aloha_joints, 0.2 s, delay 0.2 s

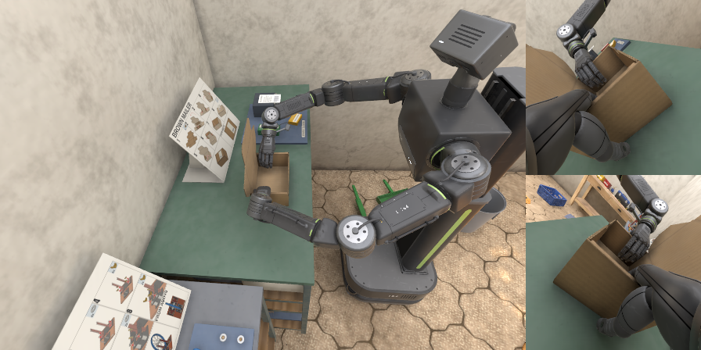R joints 69 30 -74 60 116 -63 -72, 607 -103 23, 4 18 -98, 6 98 18, 35, tips 12 16 105, 17 63 105, 3 63 105, -11 63 102, -23 68 91. L joints 71 31 -77 61 118 -62 -72, 605 104 22, 4 -17 -98, -5 98 -17, 34, tips 13 -16 105, 18 -63 106, 4 -62 105, -10 -64 103, -23 -65 92. Torso joints 664. Base. Camera 486 679 844, 14 -65 -75, -99 -9 -10
[1.235, 0.539, -1.344, 1.056, 2.059, -1.079, -1.263, 0.42, 0.013, -0.016, 0.105, 0.018, -0.063, 0.106, 0.004, -0.062, 0.105, -0.010, -0.064, 0.103, -0.023, -0.065, 0.092, 1.206, 0.531, -1.283, 1.049, 2.019, -1.098, -1.255, 0.43, 0.012, 0.016, 0.105, 0.017, 0.063, 0.105, 0.003, 0.063, 0.105, -0.011, 0.063, 0.102, -0.023, 0.068, 0.091, 0.664, 0.000, 0.000, 0.000]

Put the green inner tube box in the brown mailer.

[1.313, 0.597, -1.316, 1.168, 2.049, -1.107, -1.131, 0.44, 0.012, -0.016, 0.105, 0.018, -0.064, 0.106, 0.004, -0.063, 0.105, -0.010, -0.064, 0.103, -0.024, -0.066, 0.091, 1.287, 0.564, -1.254, 1.116, 2.018, -1.163, -1.164, 0.45, 0.012, 0.015, 0.105, 0.017, 0.063, 0.105, 0.003, 0.063, 0.105, -0.011, 0.064, 0.102, -0.023, 0.066, 0.092, 0.664, 0.000, 0.000, 0.000]
